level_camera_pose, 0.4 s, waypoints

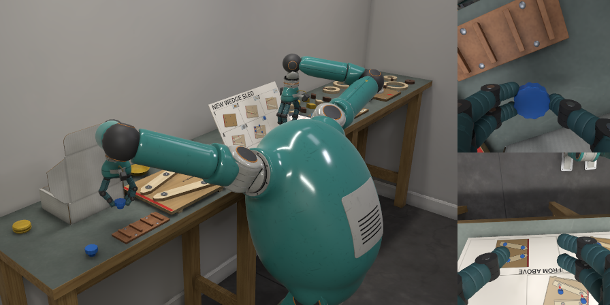R 236 696 1902, 0 100 0, -65 0 -76, 49, tips 0 -34 146, 12 32 147, -12 32 147. L -347 785 1428, 0 100 -1, -91 -1 -42, 28, tips 0 22 145, 12 -23 146, -12 -22 147. Base. Camera 865, 0 40 92, 100 0 0
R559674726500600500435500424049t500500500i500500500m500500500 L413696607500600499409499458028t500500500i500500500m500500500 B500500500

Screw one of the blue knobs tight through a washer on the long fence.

R559674726500600500436500424048 L431696631500600499430499429013t500488496i500510497m500510497
